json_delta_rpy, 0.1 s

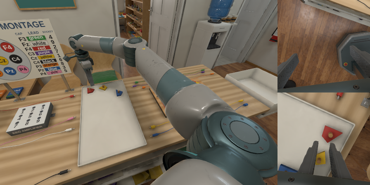R 789 -290 80, -1 0 -100, 98 -21 -1, 28. L 391 411 228, 0 0 -100, 0 -100 0, 128. Base. Head -45 41. Camera 115 -58 553, 53 -53 -66, -71 -71 0

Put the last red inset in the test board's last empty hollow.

{"right": {"position": {"x": 2.8, "y": 2.7, "z": -5.1}}}
